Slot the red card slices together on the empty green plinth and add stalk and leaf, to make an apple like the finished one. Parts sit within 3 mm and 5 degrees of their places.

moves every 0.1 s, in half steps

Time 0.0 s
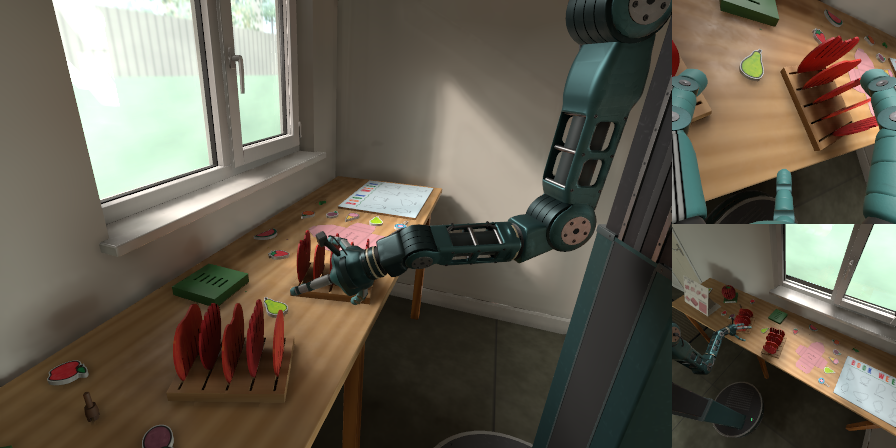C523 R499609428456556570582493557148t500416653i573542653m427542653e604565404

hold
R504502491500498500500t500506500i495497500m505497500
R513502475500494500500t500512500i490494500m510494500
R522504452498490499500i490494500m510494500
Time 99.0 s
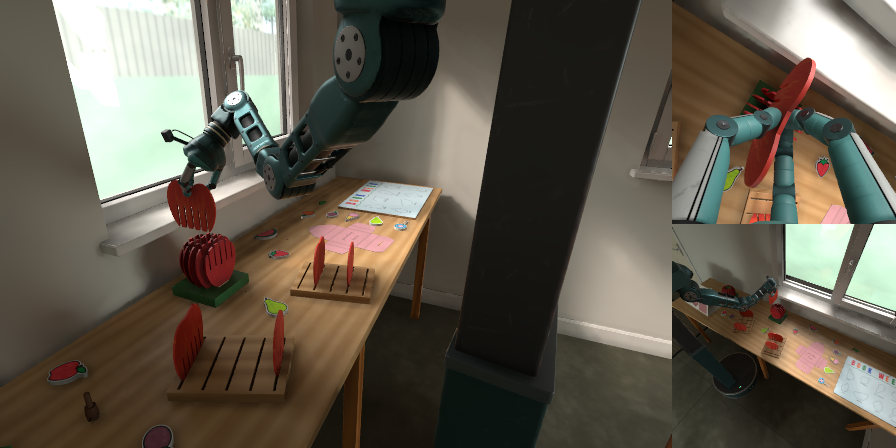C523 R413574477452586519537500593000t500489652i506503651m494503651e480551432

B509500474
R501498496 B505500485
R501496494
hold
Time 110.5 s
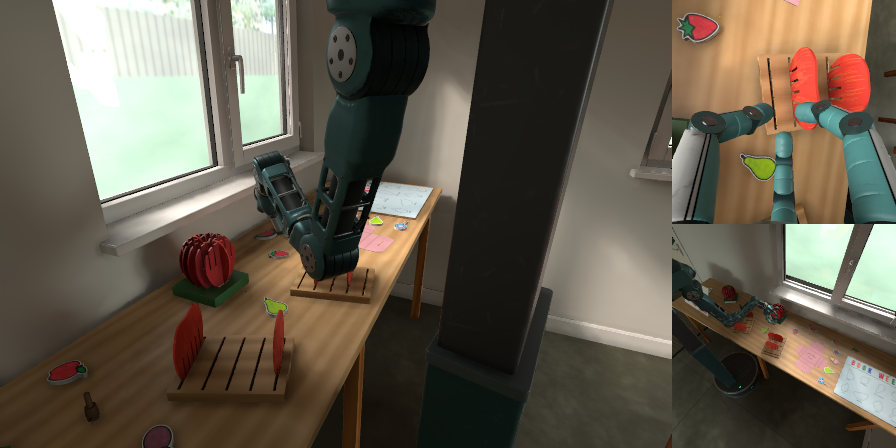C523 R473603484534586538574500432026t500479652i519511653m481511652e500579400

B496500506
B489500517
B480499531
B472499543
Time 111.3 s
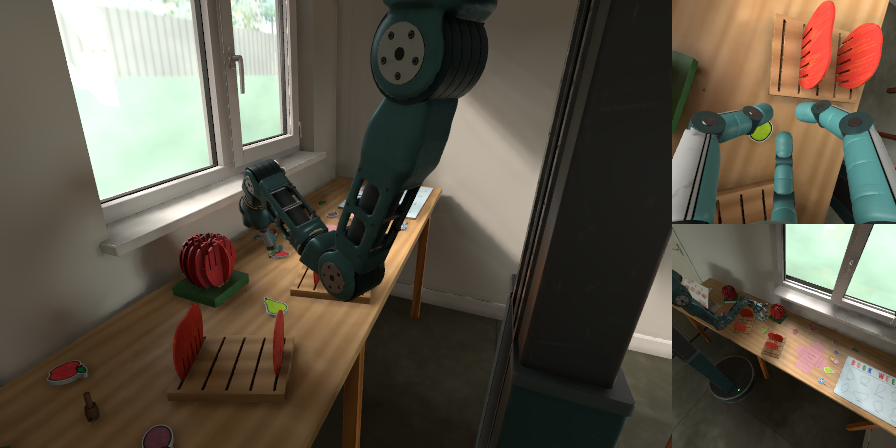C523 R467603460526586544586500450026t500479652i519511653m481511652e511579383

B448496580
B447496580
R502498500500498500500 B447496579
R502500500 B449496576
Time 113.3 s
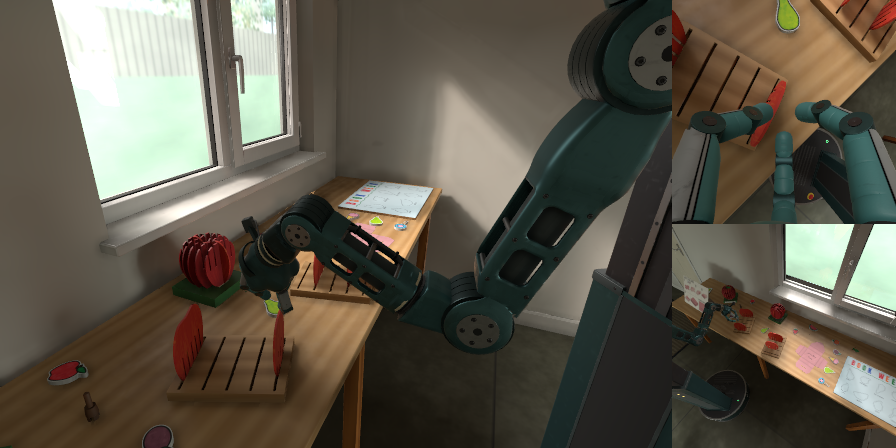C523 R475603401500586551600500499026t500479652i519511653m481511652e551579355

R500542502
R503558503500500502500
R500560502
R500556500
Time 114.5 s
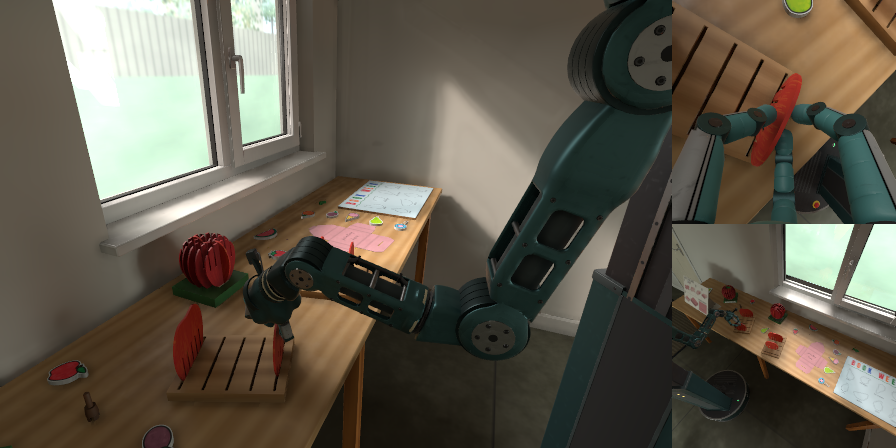C523 R475619401500586552600501499017t500483652i514508653m485509652e556581354

Rt500505500i495497499m504498500
Rt500505500i495497500m504498500
Rt500505500m504498500
Rt500503500i496498500m504498500
Rt500499500i500500499m504497500
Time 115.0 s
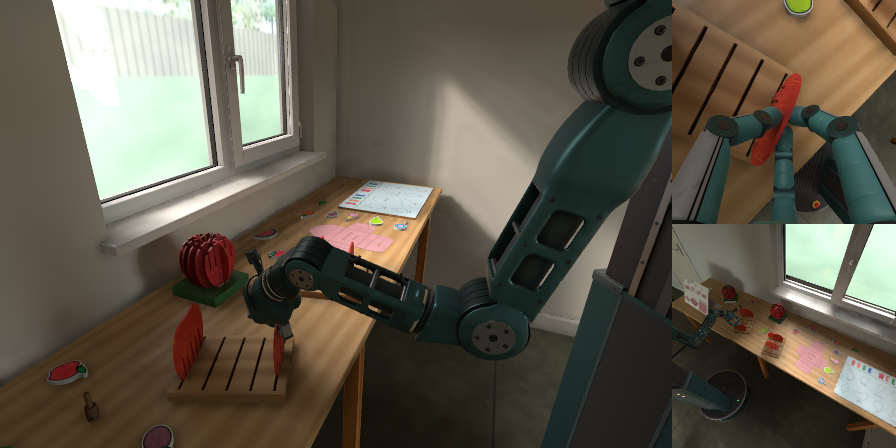C523 R475619401499586552600501499008t500488653i510506653m489507653e556581354

Rm505497499
Rm505497499
Rm505497499
Rt500506497i495497497m506497496
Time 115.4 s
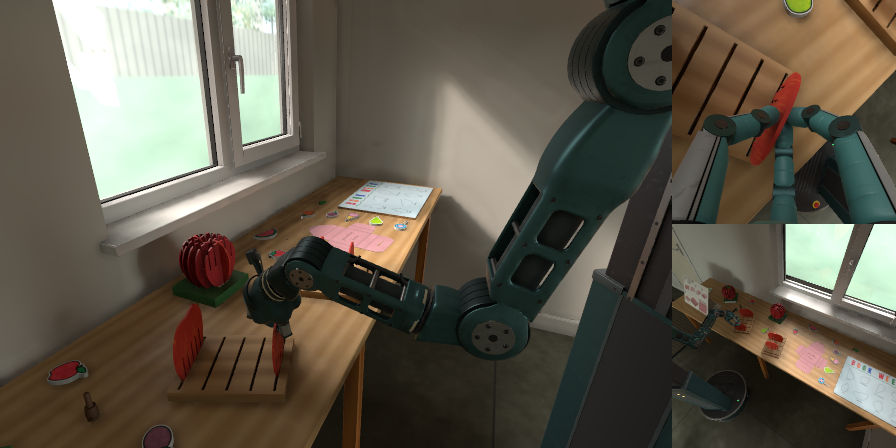C523 R475619401500586552600501499006t500486653i510506652m492504653e556581354

Rt500516492i484490490m516491488
Rt500524486i474485481m525485479
Rt500525485i474485480m527484477
Rt500524485i476486480
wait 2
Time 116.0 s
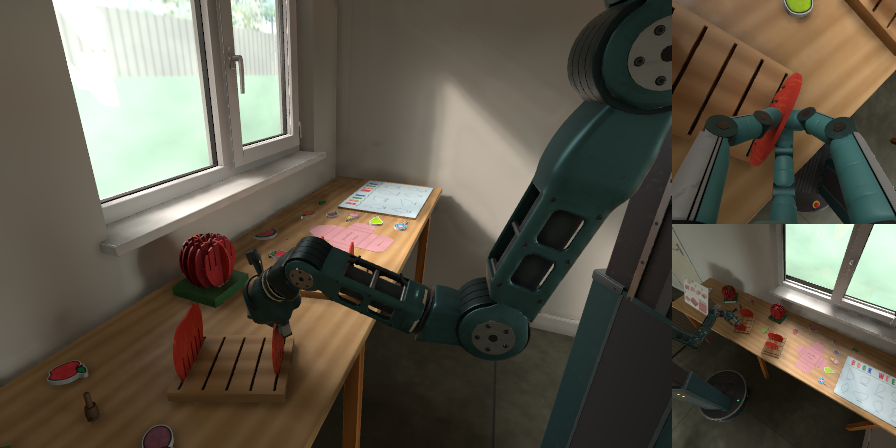C523 R475619401500586552600501499000t500489652i506503650m495503651e556581354

R500480500
R500458500
R498434500
R500418500
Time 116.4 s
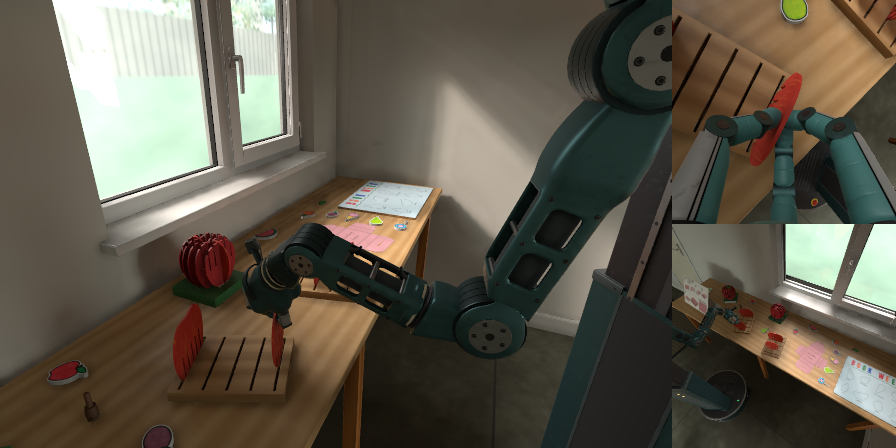C523 R475611401499586552600501499000t500489652i506503650m495503651e554581354

R500408500
R500410500
R498410500
R498410500500498498500
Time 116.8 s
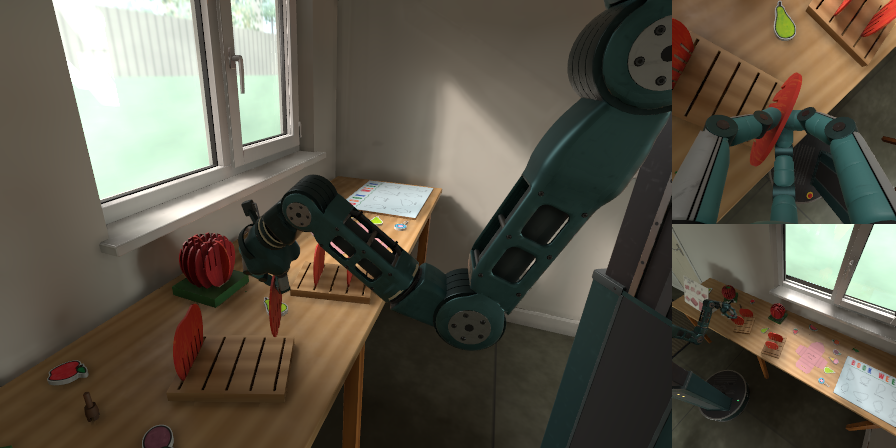C523 R475593401499586552600502499000t500489652i506503650m495503651e547578356

R492414500499490494500
R481424498499480488500
R469450497498466484500
R460476497497456480500
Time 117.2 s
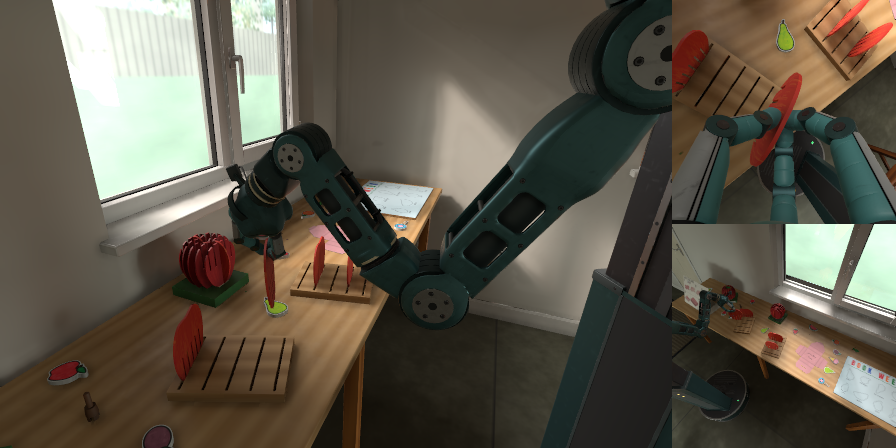C523 R471577401498586551599495514000t500489652i506503650m495503651e536572360

R456492498495450479500
R456492496495448481500
R455492494495448487500
R455492492495448489500
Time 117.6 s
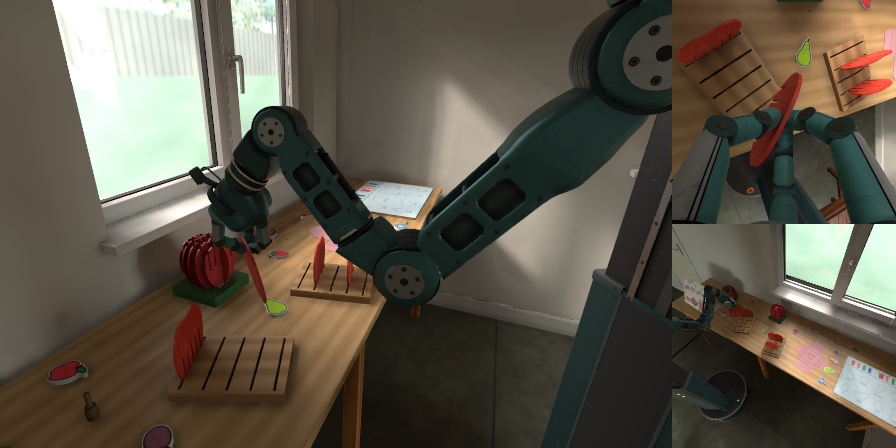C523 R462576399492588547586482548000t500489652i506503650m495503651e528566365

R457492490494446493500
R456492486493446496500
R458492485491446498500
R457490483492446502500
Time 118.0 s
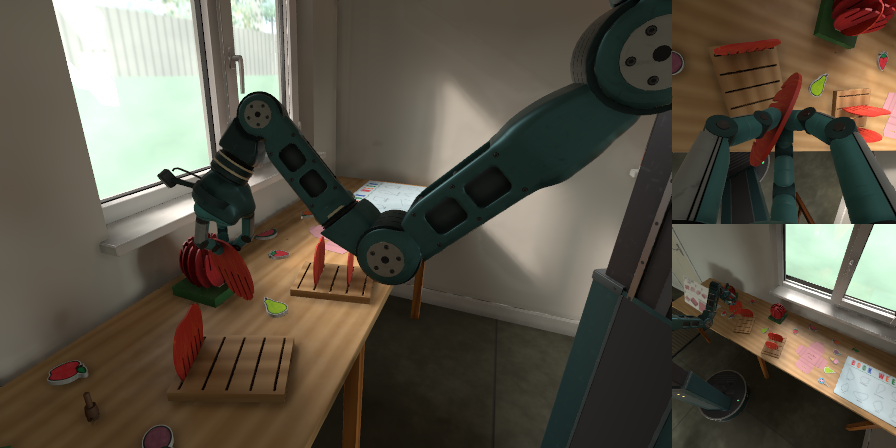C523 R452574396479590537560482578000t500489652i506503650m495503651e522561370

R459492481491446506500
R461492480490446509500
R464492478490446510500
R466492475489448513500
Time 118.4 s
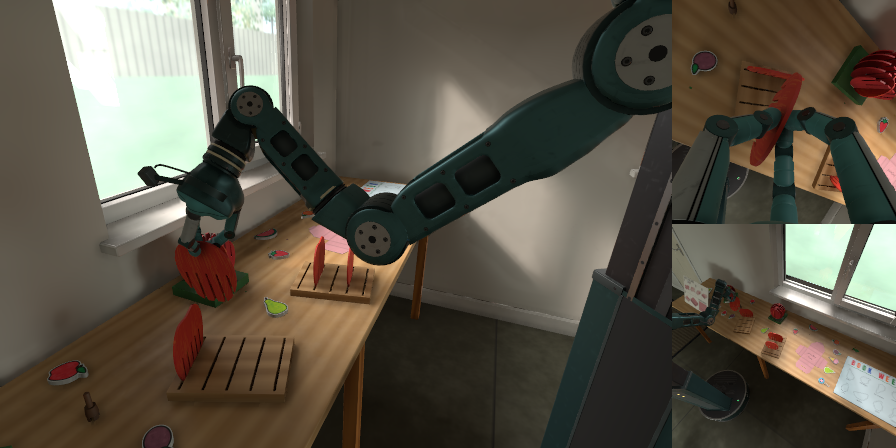C523 R444572392463591520526490596000t500489652i506503650m495503651e519556375

R469494474487454515500
R474494477490458517500
R482496484491468514500
R487496489494478510500
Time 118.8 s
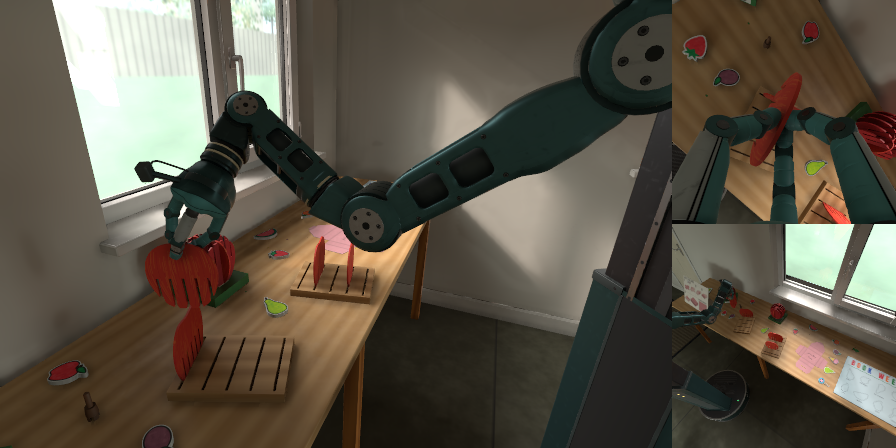C523 R438571386450587500497499600000t500489652i506503650m495503651e518552378

R492498494
R497498497498496500500
hold
R500500500500500500500
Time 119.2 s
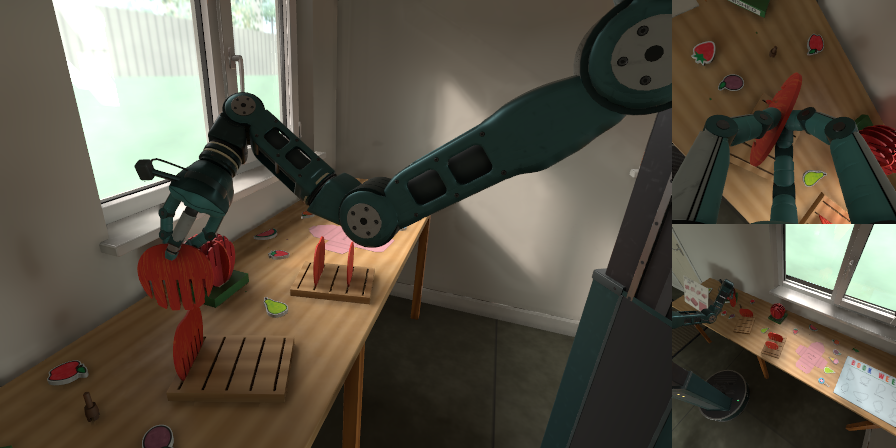C523 R437571385449586495492500600000t500489652i506503650m495503651e517551379

B500500499
B500500490
B500500473
R503500503 B500500453
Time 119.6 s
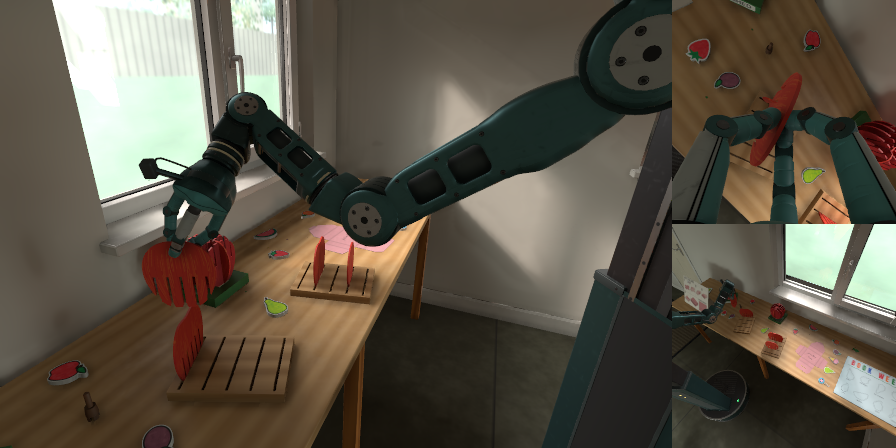C523 R438571390449586498495500600000t500489652i506503650m495503651e518551381

B500500441
B500500436
R501498504m526485478 B500500440
B500500451
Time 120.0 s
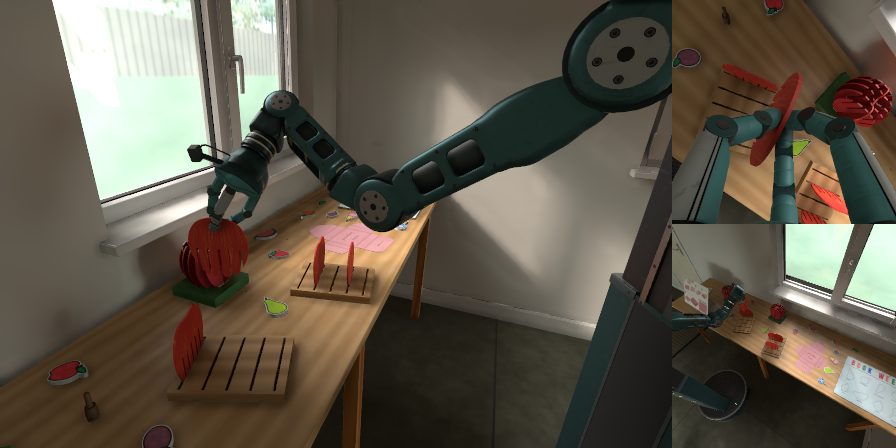C523 R447571418449586506513500599000t500489652i506503650m495503651e525551394

B500500468
R499500494 B501500486
R496500493 B507500494
B519500492
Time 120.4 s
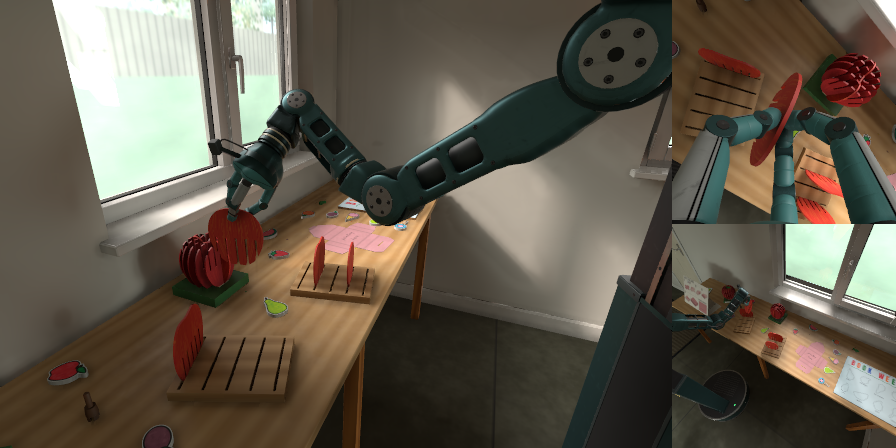C523 R451571427449586509519500598000t500489652i506503650m495503651e527551399

B533500483
B546499477
R491508506 B555499471
B562498468
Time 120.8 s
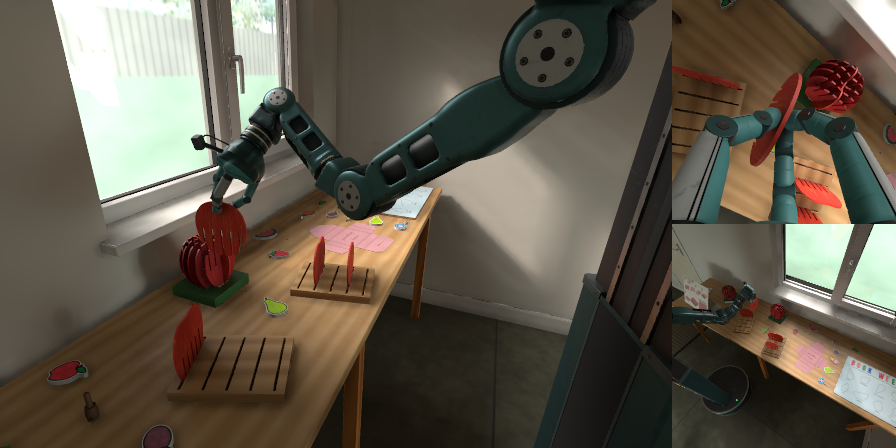C523 R439571438450586513525500597000t500489652i506503650m495503651e513552406

B565498466
B566498465
B563498467
B558498469
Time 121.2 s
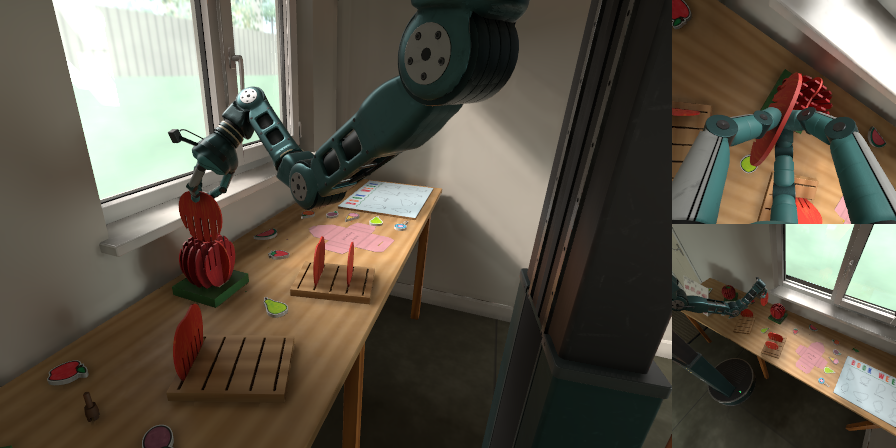C523 R422571459452586518535500594000t500489652i506503650m495503651e492551419

B549499475
B538499481
B525500486
R507494494 B512500493
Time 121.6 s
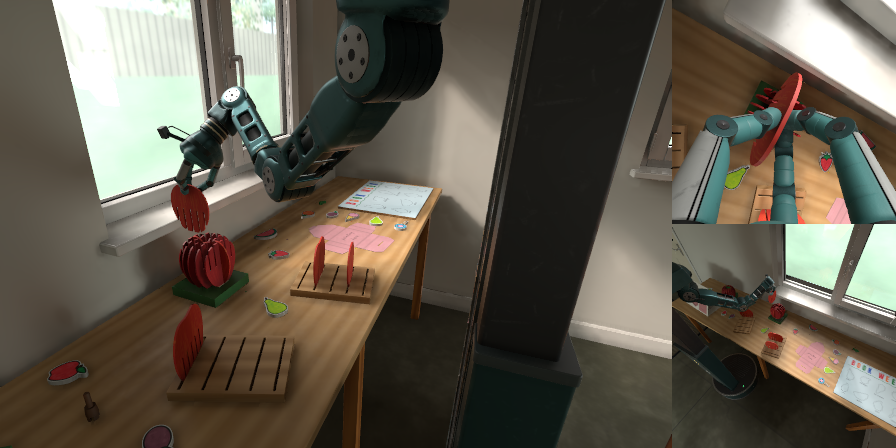C523 R411572473453586520540500592000t500489652i506503650m495503651e480551428

hold
hold
hold
hold
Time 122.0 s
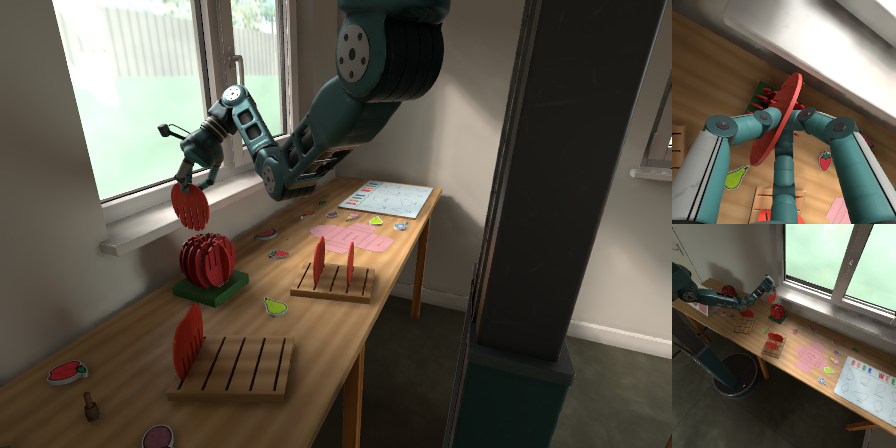C523 R412571472453586521540500591000t500489652i506503650m495503651e479552428

hold
R497522503
R497540503498498500500
R497548503
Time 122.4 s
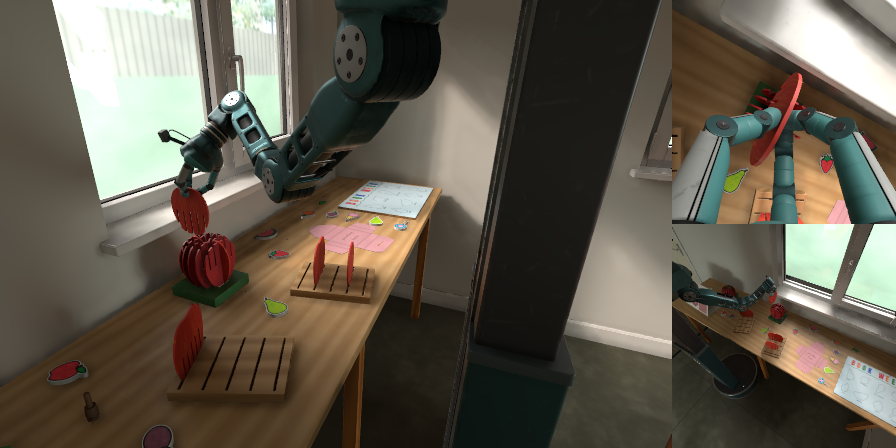C523 R411575473453586520540501592000t500489652i506503650m495503651e479552428

R495546503499498502500
R497544503
R498538500m526486479
R500542500
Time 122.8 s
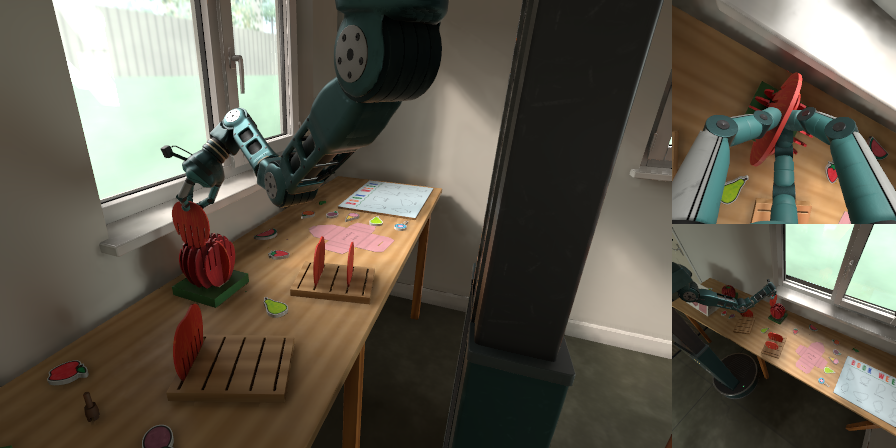C523 R410584473452586519539502592000t500489652i506503650m495503651e481554426

R500550500
R502550500
R502544500
R500530500
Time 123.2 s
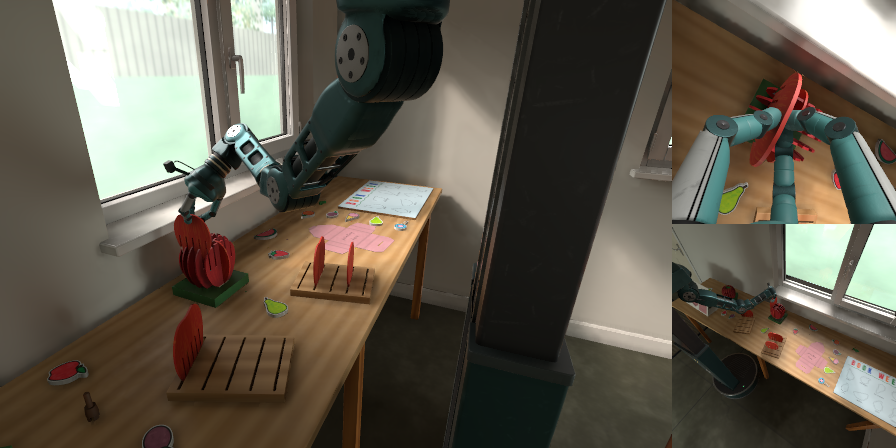C523 R410593473452585519539502592000t500489652i506503650m495503651e482556425

hold
hold
hold
R500510498
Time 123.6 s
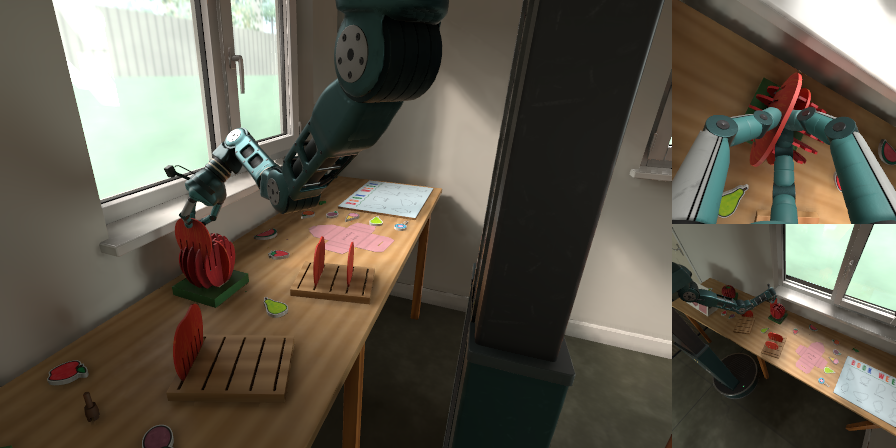C523 R410595473452585519539502592000t500489652i506503650m495503651e482557425

R500520498
R501528498
R500528500
R500532500
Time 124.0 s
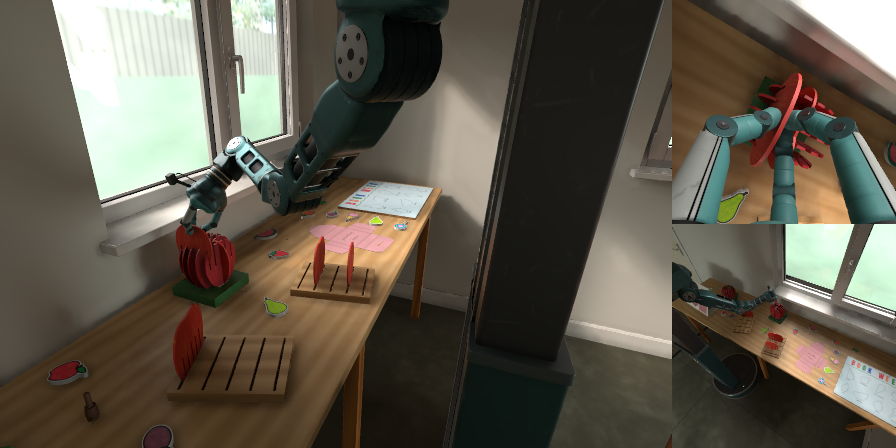C523 R410600473452585519539502592000t500489652i506503650m495503651e482558424

R502534500
R504534499
R502530500502500501500
R502520500
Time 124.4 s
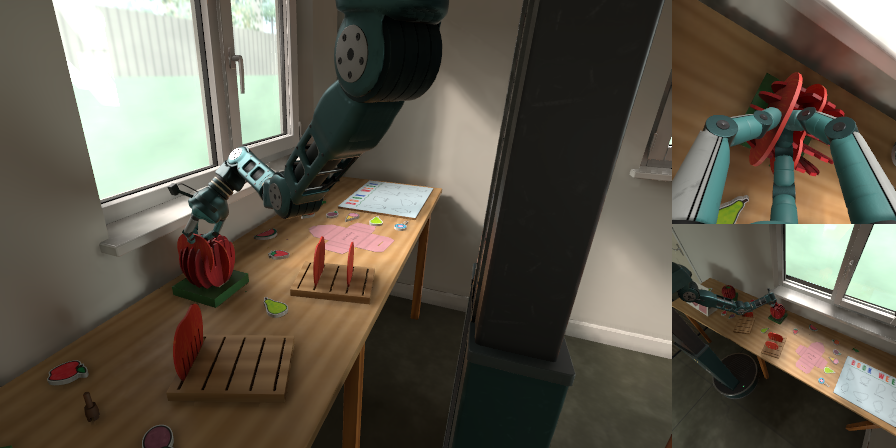C523 R411606473451585520539501592000t500489652i506503650m495503651e483559423

hold
hold
R498500500
Rt500519489i481489486m520489485
Rt500507497i493496496m507496496
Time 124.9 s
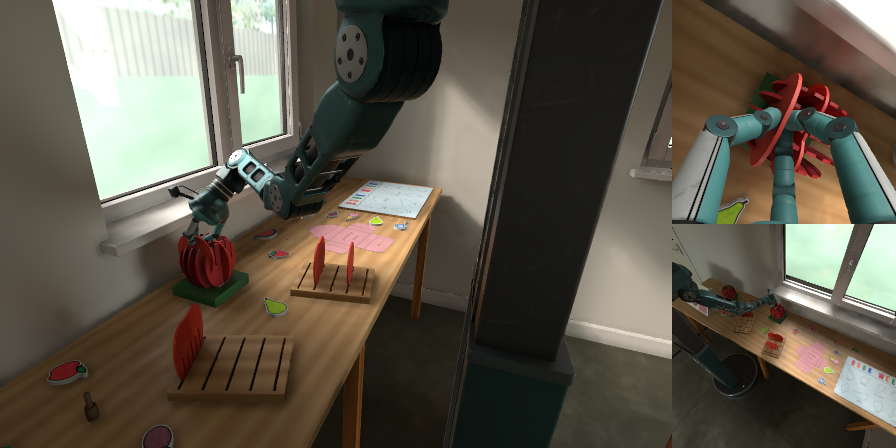C523 R411607473451585520539501592000t500489652i506503650m495503651e483559423

Rt500499500i501500500m499500500
Rt500499500
Rt500499499i501501499m499501499
Rt500499499
Ri501500500
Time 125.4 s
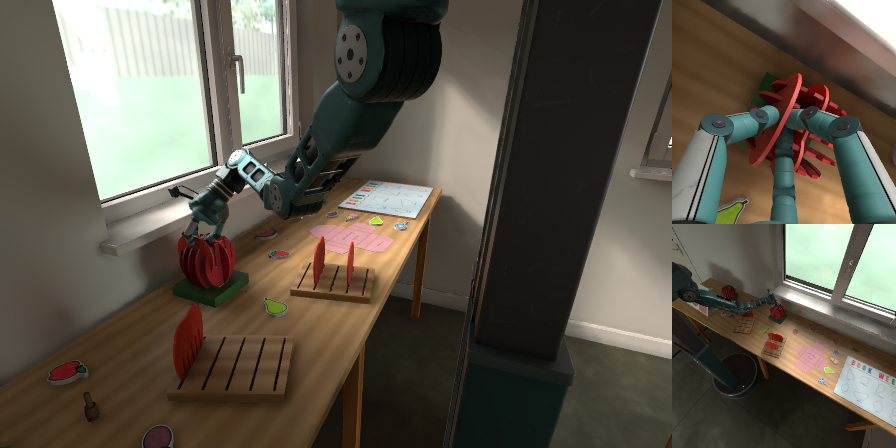C523 R411607473451585520539501592005t500485652i508505650m492504651e483559423

Rm499500500
R500498500
R500486500
R500472500
R500462500
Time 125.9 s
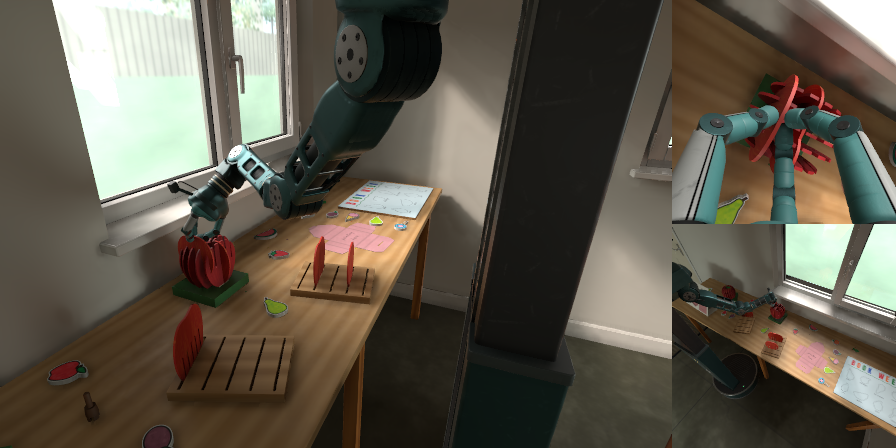C523 R411603473451585520539501592006t500485652i508505650m492505651e483559423

R498462500t500502500i502501502m500500501
R485472497500502498500t500504500i500500502m502499501
R472484496499504496500t500504501m502499501
R477496497t500504501i497498501m503498501
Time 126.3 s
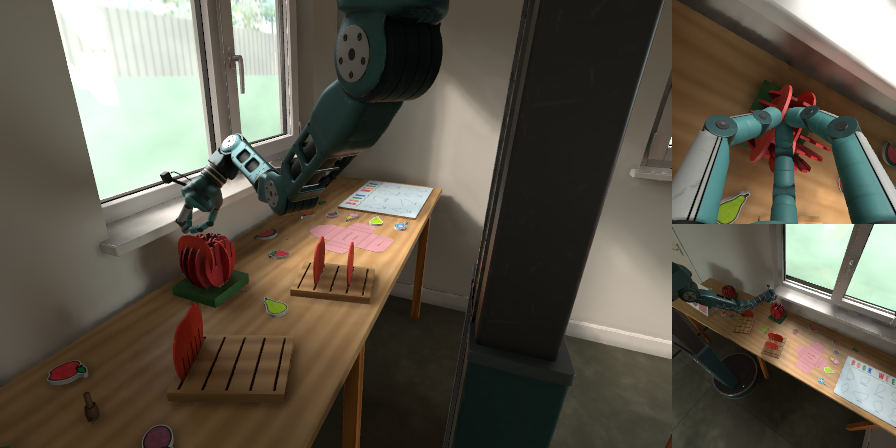C523 R407598472453586521541501591003t500489652i509505652m493504652e481557423

R492506500t500504500i496498500m504498500
R502520500t500505500i496498500m503498500
R502528500t500503499i498499499m502499499
R502532500t500511495i487492492m514492492
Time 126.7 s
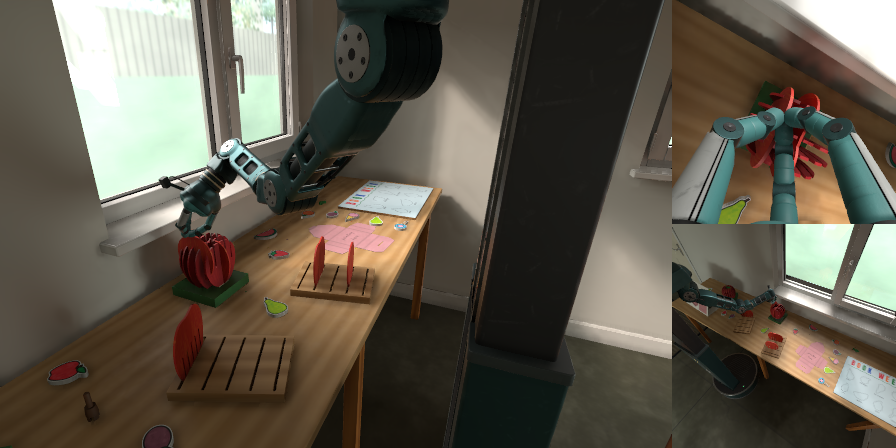C523 R407602472453586521541501591000t500491653i508505653m494503653e480557423

R502534500t500506497i493496496m507496496
R500532500t500504498m506497497
R500526500t500504498
R500516500t500504498i495497497m505497497
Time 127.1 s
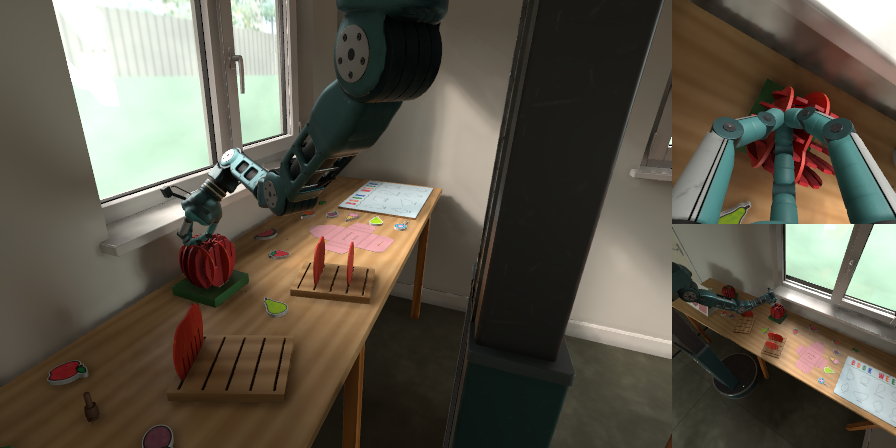C523 R407607472453586521541501591000t500492653i507504653m495503653e480557423

hold
Rt500504498
hold
R500500500t500503498i495497497m504498497
R500484500t500499498i499500498m500500498
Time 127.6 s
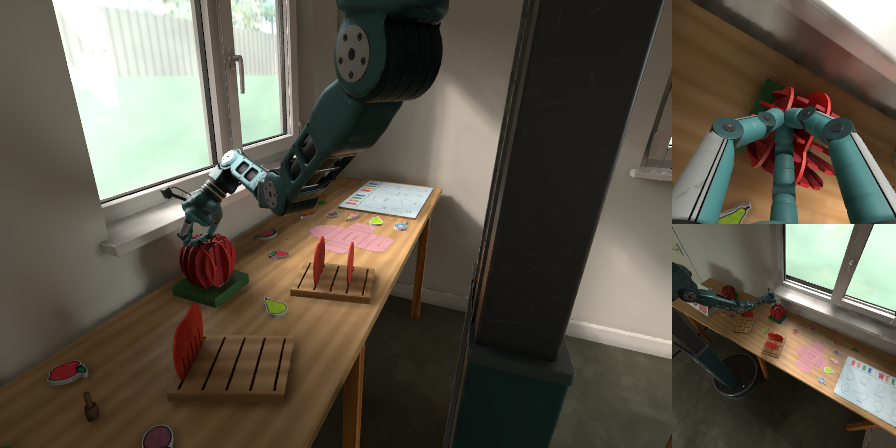C523 R407608472453586521541501591000t500491653i507504653m495503653e481557423

R499466494501502498500t500492499i507504499m492505499
R499452469504512491500t500487500i512507500m487508500
R504454436506524482500
R507464408509536477500
